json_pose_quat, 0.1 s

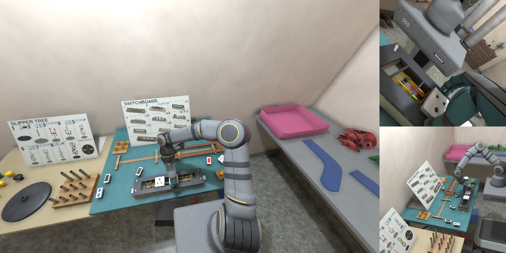R 309 175 60, 1 -1 -100, -100 0 -1, 55, tips 12 6 104, 18 73 105, 4 73 105. Base. Head -10 44. Camera 21 145 694, 71 -12 -69, -17 -98 0
{"arm": {"position": [0.309, 0.175, 0.060], "rotation": [0.000, 0.708, -0.707, 0.006], "gripper": 0.055, "thumb": [0.012, 0.006, 0.104], "index": [0.018, 0.073, 0.105], "middle": [0.004, 0.073, 0.105]}, "base": [0.000, 0.000, 0.000], "head": [-0.173, 0.766]}

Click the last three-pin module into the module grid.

{"arm": {"position": [0.310, 0.171, 0.078], "rotation": [0.001, 0.697, -0.717, 0.006], "gripper": 0.054, "thumb": [0.012, 0.005, 0.105]}}
